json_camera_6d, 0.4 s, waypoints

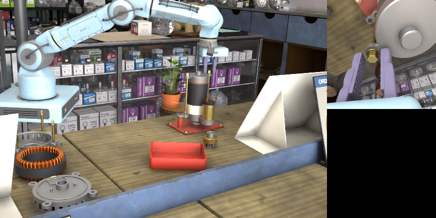R 165 -151 1556, -4 96 29, -98 3 -22, 24. Base. Camera 527, 3 -96 -29
{"arm": {"position": [0.165, -0.151, 1.556], "rotation": [0.217, 0.292, -0.932, -0.975, 0.028, -0.218], "gripper": 0.024}, "base": [0.000, 0.000, 0.000]}

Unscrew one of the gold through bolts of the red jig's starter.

{"arm": {"position": [0.167, -0.154, 1.565], "rotation": [-0.570, 0.220, -0.792, -0.821, -0.195, 0.537], "gripper": 0.024}, "base": [0.000, 0.000, 0.000]}
